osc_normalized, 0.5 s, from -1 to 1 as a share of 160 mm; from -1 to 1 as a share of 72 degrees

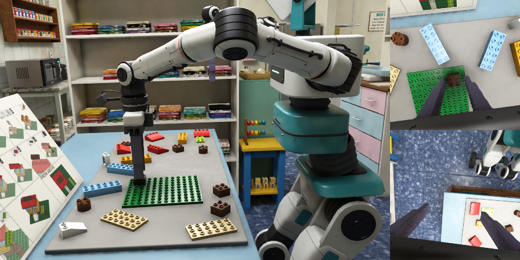R 341 -377 1080, 0 0 -100, 0 100 0, 128. L 552 228 896, 0 0 -100, 11 -99 0, 48. Base. Camera 369 1077 1222, 3 -97 -25, -100 -3 -3

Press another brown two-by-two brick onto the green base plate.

[0.000, 0.000, 0.000, 0.000, 0.000, 0.000, -1.00, -0.180, -0.662, 0.129, 0.004, 0.001, 0.113, 0.26, 0.000, 0.000, 0.000]
